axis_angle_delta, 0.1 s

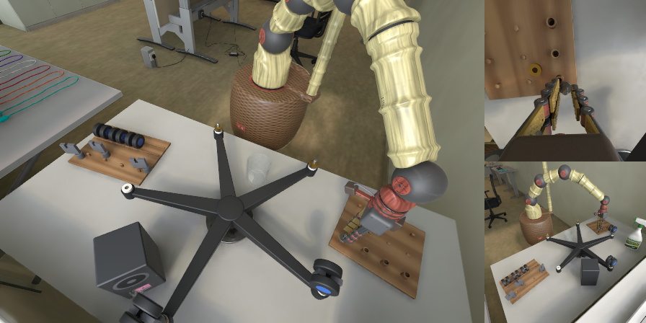R 383 626 80, 0 0 -100, 99 10 -1, 21. Base. Camera 790 539 679, -48 -41 -78, -70 71 6

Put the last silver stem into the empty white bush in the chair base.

position: 0.0 0.0 -1.4
base: 0.0 0.0 0.0
